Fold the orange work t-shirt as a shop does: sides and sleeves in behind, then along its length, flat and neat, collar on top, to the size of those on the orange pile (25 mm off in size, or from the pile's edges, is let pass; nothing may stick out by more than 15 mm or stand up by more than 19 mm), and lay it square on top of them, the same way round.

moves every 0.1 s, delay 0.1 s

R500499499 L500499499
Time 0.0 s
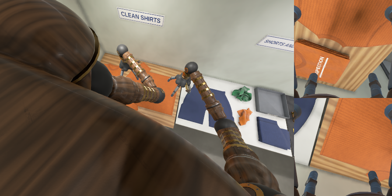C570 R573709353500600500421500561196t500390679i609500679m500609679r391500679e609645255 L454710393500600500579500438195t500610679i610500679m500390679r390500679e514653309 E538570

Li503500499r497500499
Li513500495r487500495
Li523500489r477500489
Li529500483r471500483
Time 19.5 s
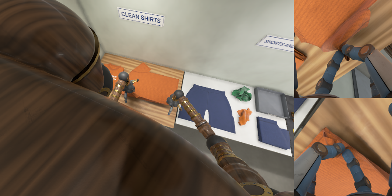C570 R564759326500600500404500528000t500491679i616500677m500511679r384500677e601659233 L454735355500600500596500472000t500510679i629500671m500490681r384500677e423663255 E538570

R504498509 L507496522
R504499509 L507500522
R504500509 L507502522
R505501509 L506503521e513506521
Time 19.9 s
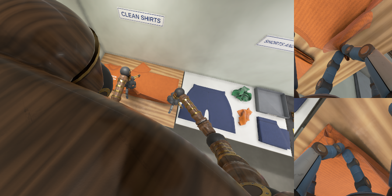C570 R566759330500600500404500529000t500491679i616500677m500511679r384500677e601657237 L457734365500600500596500471000t500510679i629500671m500490681r384500677e430667264 E538570

R504502508 L506503519
R503502507 L506504518
R503502506 L505505517
R504502506 L505506516
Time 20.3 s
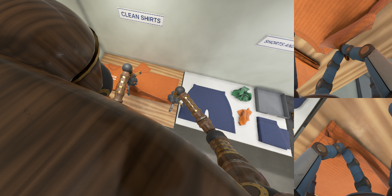C570 R568760334500600500404500529000t500491679i616500677m500511679r384500677e600656240 L460736374500600499596500472000t500510679i629500671m500490681r384500677e437669272 E538570

R503502505 L505506515
R503502505 L505506513
R502502504 L504505511
R502502503 L503505509
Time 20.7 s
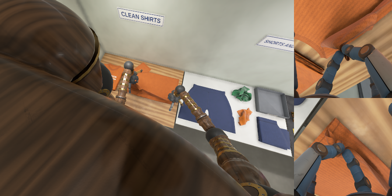C570 R569761337500600500404500529000t500491679i616500677m500511679r384500677e600655244 L462739381500600499596500471000t500510679i629500671m500490681r384500677e443671279 E538570

R502502502 L502504507
R502501502 L502503506
L502501502
L501500499
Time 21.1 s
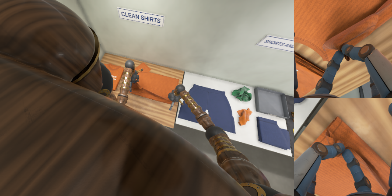C570 R570762339500600500404500529000t500491679i616500677m500511679r384500677e600655245 L463742385500600500596500472000t500510679i629500671m500490681r384500677e447671282 E538570

hold
hold
hold
hold
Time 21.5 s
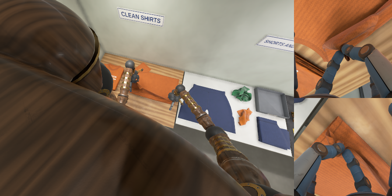C570 R570762339500600500404500529000t500491679i616500677m500511679r384500677e600655246 L463742385500600500596500472000t500510679i629500671m500490681r384500677e447671282 E538570

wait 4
R501500500 L501500502
R501500502499500501500 L502501505499500500500
R502501503 L502503507
R502502504499500500500 L503504508499500501500
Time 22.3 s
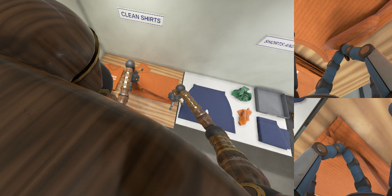C570 R570763340500600500404500529000t500491679i616500677m500511679r384500677e600654247 L463742387500600499596500471000t500510679i629500671m500490681r384500677e449672284 E538570

R502502504498500500500 L503504509499500501500
R502502505 L503504511499500500500
R504502505498500501500 L503507512498500501500
R504502505498500501500 L504507512498500501500
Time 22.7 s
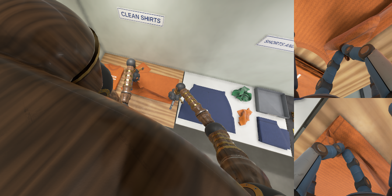C570 R571764342499600497404500528000t500491679i616500677m500510679r384500677e598653251 L464745391499600497596500471000t500510679i629500671m500490681r384500677e454672289 E538570

R503503506498500501500 L504507512498500501500
R503504505498500501500 L504509513498500501500
R503503506498500500500 L504509513498500501500
R503503506498500500500 L504509512
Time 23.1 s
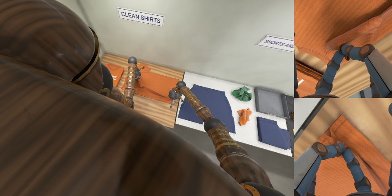C570 R572766345498600493404500528000t500491679i616500677m500511679r384500677e597651257 L466749397498600493596500471000t500510679i629500671m500490681r384500677e463671298 E538570

R503504505 L503509511499500501500
R503504504499500501500 L503509510498500501500
R502503503498500501500 L503509509498500501500
R502502503498500500500 L503509508499500501500
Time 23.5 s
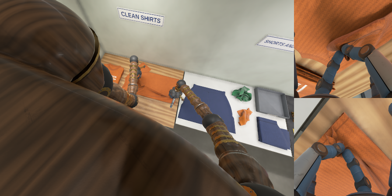C570 R573768347497599490404500528000t500491679i616500677m500511679r384500677e594648263 L467754402497599490596499472000t500510679i629500671m500490681r384500677e469669306 E538570

R502502502499500500500 L503507507499500501500
R501502502499500500500 L502506505
R501502501 L502504504
R501501500 L500504502500500501500
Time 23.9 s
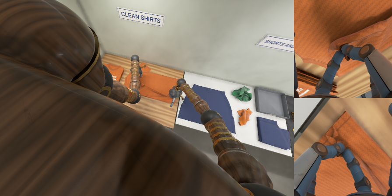C570 R574769349497599488404500528000t500491679i616500677m500510679r384500677e591646268 L469758406496599487596500471000t500510679i629500671m500490681r384500677e473667312 E538570

R501500499500500500500 L501501501
L501499499500500500500
hold
R501498498
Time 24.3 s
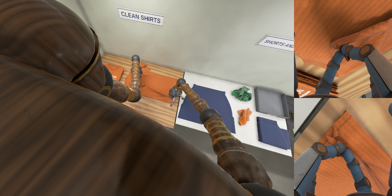C570 R574770349496599487404500528000t500491679i616500677m500510679r384500677e590646270 L469759407496599487596500471000t500510679i629500671m500490681r384500677e474666314 E538570

hold
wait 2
R500499498
R500499497
hold
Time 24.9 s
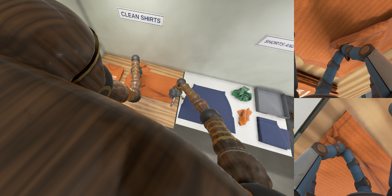C570 R574770349496599487404500528000t500491679i616500677m500510679r384500677e591646270 L469759407496599487596500471000t500510679i629500671m500490681r384500677e474666314 E538570

hold
hold
R500497497 L500496495
R500496495 L499492492
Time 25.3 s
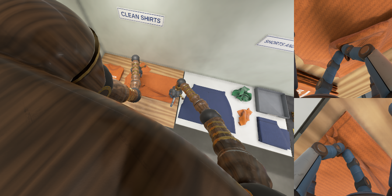C570 R574770349497599487404500528000t500491679i616500677m500510679r384500677e591646269 L469759407496599487596500471000t500510679i629500671m500490681r384500677e474666314 E538570

R500495493 L498490490
R498494493 L497489488501500500500
R498494492501500500500 L497488486
R498494491 L497487486501500499500
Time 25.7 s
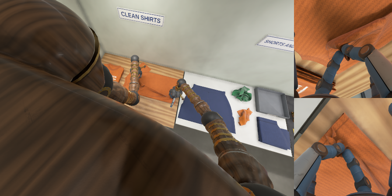C570 R574768347497599488404500528000t500491679i616500677m500510679r384500677e593647266 L468755403496599488596501471000t500510679i629500671m500490681r384500677e471668309 E538570

R498494490501500500500 L496486485
R498493490 L495485483
R498493489501500500500 L495484481501499499500
R498493488 L495484479
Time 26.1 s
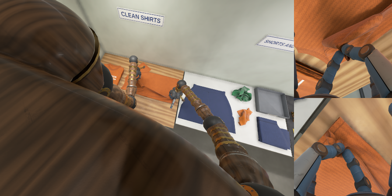C570 R573765343497599489404500528000t500491679i616500677m500510679r384500677e596650260 L466749397497599489596500471000t500510679i629500671m500490681r384500677e465670301 E538570

R497492487501500499500e508504487 L494484478501500500500
R497492487501500499500e507503486 L494484477501500500500
R496493486501500500500e505504485 L494485475501500499500
R495494485501500500500 L493485474501500499500
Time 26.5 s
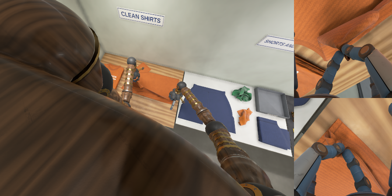C570 R571762339498600491404500528000t500491679i616500677m500510679r384500677e599652253 L463742387497600492596501472000t500510679i629500671m500490681r384500677e456672290 E538570

R496494485501500499500 L492487472501500499500
R496494485502500500500 L492488471501500499500
R495496484 L492491470e471495476
R495497484501500500500 L492493469501500500500e471494475
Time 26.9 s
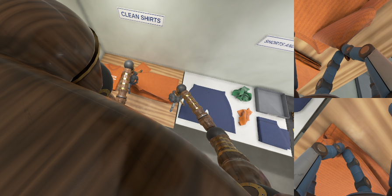C570 R569760333498600494404499528000t500491679i616500677m500511679r384500677e601655244 L460736376498600494596500472000t500510679i629500671m500490681r384500677e443671279 E538570

R496498485501500499500 L492495470e474493474
R496500485501500499500 L492497470501500499500
R496502485 L492501472501500499500
R496503486501500500500 L492503473501500499500
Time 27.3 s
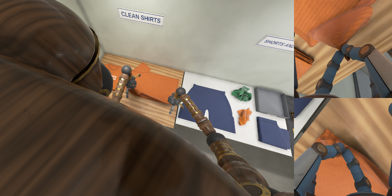C570 R567759327499600496404500528000t500491679i616500677m500510679r384500677e601657237 L457735363498600496596501472000t500510679i629500671m500490681r384500677e430667267 E538570

R496503487 L493505474501500499500
R497504487501500499500 L493507475
R497505488 L494508478501500499500
R497505490501500500500 L494508480
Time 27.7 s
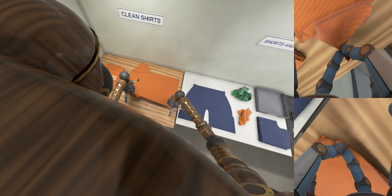C570 R566761322500600498404500528000t500491679i616500677m500510679r384500677e600659231 L454738353499600498596500472000t500510679i629500671m500490681r384500677e423663256 E538570

R497505491501500500500 L494509481501500500500
R498505491501500500500 L496509482e489491487
R498504492 L496507484
R498503493501500500500 L496506486501500499500
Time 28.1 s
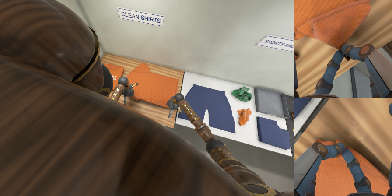C570 R565764318500600499404500528000t500491679i616500677m500510679r384500677e600660227 L451742345499600499596500472000t500510679i629500671m500490681r384500677e418659249 E538570

R498503494 L497506488
R499503494 L497505490
L499502494
hold
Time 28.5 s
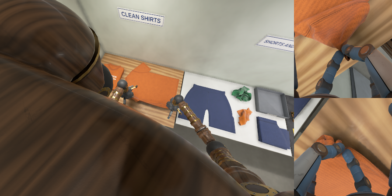C570 R564765316500600500404500528000t500491679i616500677m500511679r384500677e600660225 L450745341500600500596500472000t500510679i629500671m500490681r384500677e415656245 E538570

hold
hold
hold
hold
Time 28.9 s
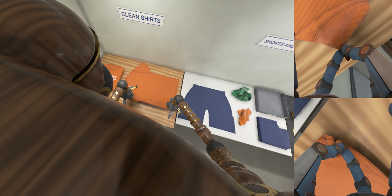C570 R564765316500600500404500528000t500491679i616500677m500511679r384500677e600660225 L450745341500600500596500472000t500510679i629500671m500490681r384500677e415656244 E538570

hold
hold
R500499500
R500499501 L500499502
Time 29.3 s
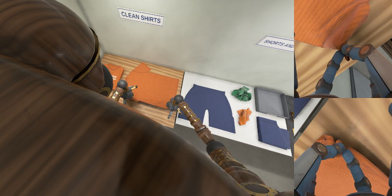C570 R564765316500600500404500528000t500491679i616500677m500511679r384500677e600660225 L450745341500600500596500472000t500510679i629500671m500490681r384500677e415656244 E538570

R500499501 L501498505499500501500
R501499502 L502498506498500501500
R501499502499500500500 L503498508498500501500
R501499502 L502497509497500501500
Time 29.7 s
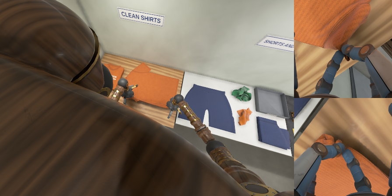C570 R564765318500600499404500528000t500491679i616500677m500511679r384500677e600660226 L451744343499600498596500472000t500510679i629500671m500490681r384500677e417658247 E538570

R501499503499500500500 L502497510497500501500
R502498504498500500500 L503497511497500501500
R502498504 L503497512497500501500
R502498504499500501500 L504496513496500501500
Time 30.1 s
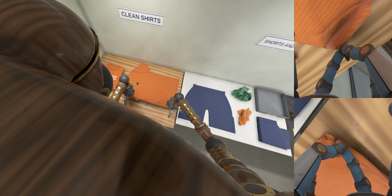C570 R565765319499600497404500528000t500491679i616500677m500510679r384500677e599660229 L452743348498600493596500472000t500510679i629500671m500490681r384500677e421661253 E538570

R502499504498500501500 L504496514496500502500
R502499505 L504497515496500502500e513510524
R502499506498500500500 L505497516496500501500
R503499505498500501500 L505498516496500501500
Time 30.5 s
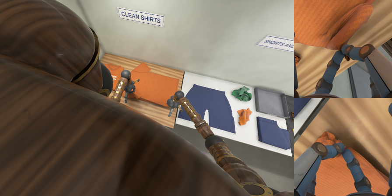C570 R566764322498600494404500528000t500491679i616500677m500510679r384500677e599659232 L453742354496599486596500472000t500510679i629500671m500490681r384500677e426665263 E538570

R502499505498500501500 L505499517495500502500
R502499506498500501500 L505499518495500502500
R503499506498500501500 L505499518495500502500
R503499506498500500500 L505501518495500502500
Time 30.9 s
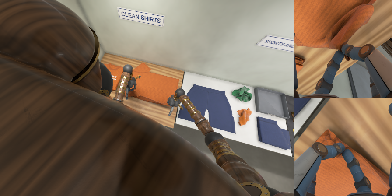C570 R567764324497599490404500528000t500491679i616500677m500511679r384500677e599658237 L456742362494598479596499472000t500510679i629500671m500490681r384500677e436670274 E538570

R503500506498500500500 L506502518496500502500
R503500506498500501500 L505502518496500502500
R503500506498500501500 L505503518495500503500
R503501505498500501500 L505504517495500503500
